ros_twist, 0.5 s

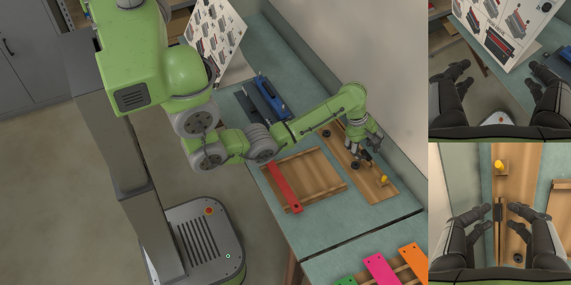R 627 -237 931, 29 -19 -94, -96 -3 -29, 27, tips 18 -22 146, 18 21 146, -18 21 146, -18 -22 146. L 254 306 956, 51 61 -62, 77 -64 0, 101, tips 18 59 146, 18 -58 147, -18 -58 146, -18 59 147. Base. Camera -43 -822 1999, 16 60 -78, 93 -36 -8

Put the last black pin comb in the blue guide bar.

right_twist: {linear: {x: 0.027, y: 0.007, z: -0.040}, angular: {x: 0.34, y: 0.51, z: -0.01}}
right_gripper: {position: 0.027}
right_thumb: {thumb_x: 0.000, thumb_y: 0.000, thumb_z: 0.000}
right_index: {index_x: 0.000, index_y: 0.000, index_z: 0.000}
right_middle: {middle_x: 0.000, middle_y: 0.000, middle_z: 0.000}
right_ring: {ring_x: 0.000, ring_y: 0.000, ring_z: 0.000}
left_twist: {linear: {x: 0.001, y: 0.000, z: 0.000}, angular: {x: 0.00, y: 0.00, z: 0.00}}
left_gripper: {position: 0.101}
left_thumb: {thumb_x: 0.000, thumb_y: 0.000, thumb_z: 0.000}
left_index: {index_x: 0.000, index_y: 0.000, index_z: 0.000}
left_middle: {middle_x: 0.000, middle_y: 0.000, middle_z: 0.000}
left_ring: {ring_x: 0.000, ring_y: 0.000, ring_z: 0.000}
cmd_vel: {linear: {x: 0.000, y: 0.000}, angular: {z: 0.000}}
